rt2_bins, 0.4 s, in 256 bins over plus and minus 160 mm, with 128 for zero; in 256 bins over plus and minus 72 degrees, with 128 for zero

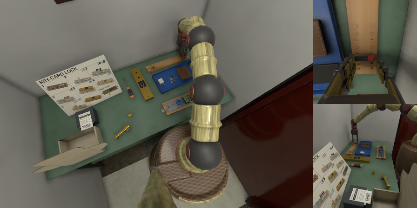R 814 -179 48, 3 -13 -99, 97 24 0, 49. Base. Camera 34 169 938, 38 -6 -92, -17 -99 -1

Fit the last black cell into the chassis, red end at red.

0 127 128 165 128 128 128 169 128 128 128
